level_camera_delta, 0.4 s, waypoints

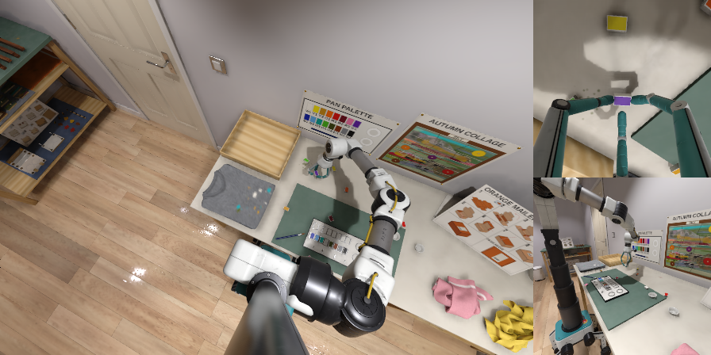R 269 1199 488, -13 99 -3, -25 -6 -97, 27, tips 0 -22 199, 18 12 199, -14 8 197. Base. Camera 2039, 0 93 36, 100 0 0

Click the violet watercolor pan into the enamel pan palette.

R554469358500531501485t500505499i495493498m499500500 B500500500
